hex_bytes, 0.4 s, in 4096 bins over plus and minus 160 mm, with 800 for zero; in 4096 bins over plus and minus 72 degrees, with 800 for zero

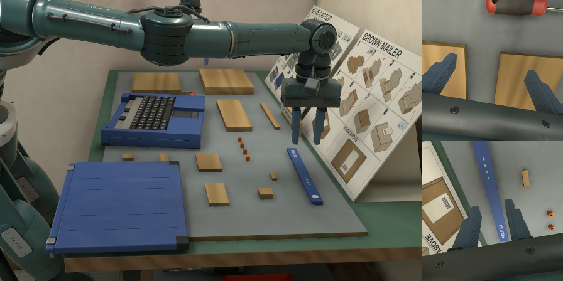R 209 408 1051, 1 100 0, -100 1 -5, 34. L -55 384 1605, -1 100 0, -100 -1 3, 96. Base. Camera 506, 1 37 93, 100 -3 0

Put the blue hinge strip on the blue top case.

7EC7F79228008007F2B0E800800800800800800208800800800
